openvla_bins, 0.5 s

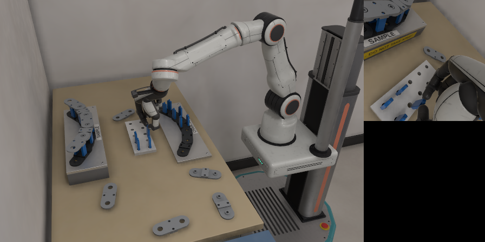R -125 26 1340, 8 89 45, -54 -34 77, 4, tips 24 48 155, 26 83 156, 9 64 90, -14 59 80, -31 59 72. Base. Camera 828, 0 -83 -55

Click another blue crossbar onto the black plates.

200 116 132 127 162 145 0 128 128 128 128 128 128 128 128 128 128 129 127 128 128 128 128 128 128
